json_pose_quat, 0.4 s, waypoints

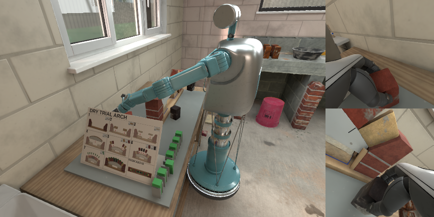R 397 -300 129, 0 0 -100, 99 -17 0, 50, tips 14 13 124, 21 78 125, 4 78 126. L 620 511 90, 46 -16 -88, -33 -94 0, 50, tips 15 -15 124, 22 -79 125, 4 -80 125. Base. Camera -152 1098 709, 46 -73 -50, -85 -52 -2
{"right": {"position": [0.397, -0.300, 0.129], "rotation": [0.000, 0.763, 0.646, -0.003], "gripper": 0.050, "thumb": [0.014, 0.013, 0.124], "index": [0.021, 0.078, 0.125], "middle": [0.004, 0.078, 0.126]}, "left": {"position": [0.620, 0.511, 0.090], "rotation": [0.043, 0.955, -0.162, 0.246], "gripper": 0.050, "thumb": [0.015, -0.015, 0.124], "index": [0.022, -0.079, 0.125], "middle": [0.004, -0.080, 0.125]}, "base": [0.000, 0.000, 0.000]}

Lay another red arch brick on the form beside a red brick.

{"right": {"position": [0.396, -0.300, 0.131], "gripper": 0.035, "thumb": [0.016, 0.043, 0.117], "index": [0.021, 0.060, 0.121], "middle": [0.004, 0.067, 0.123]}, "left": {"position": [0.621, 0.503, 0.141], "rotation": [0.047, 0.950, -0.193, 0.242], "gripper": 0.035, "thumb": [0.017, -0.042, 0.118], "index": [0.021, -0.061, 0.122], "middle": [0.004, -0.070, 0.123]}}
